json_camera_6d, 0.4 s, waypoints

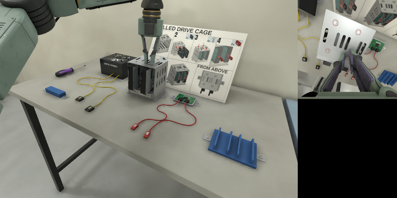R 2 -156 655, -4 86 51, 99 12 -11, 12. Base. Camera 368, 4 -86 -51
{"arm": {"position": [0.002, -0.156, 0.655], "rotation": [0.159, -0.499, 0.852, 0.986, 0.119, -0.114], "gripper": 0.012}, "base": [0.000, 0.000, 0.000]}

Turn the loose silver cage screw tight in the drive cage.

{"arm": {"position": [-0.003, -0.154, 0.654], "rotation": [-0.673, -0.403, 0.620, 0.738, -0.317, 0.595], "gripper": 0.012}, "base": [0.000, 0.000, 0.000]}
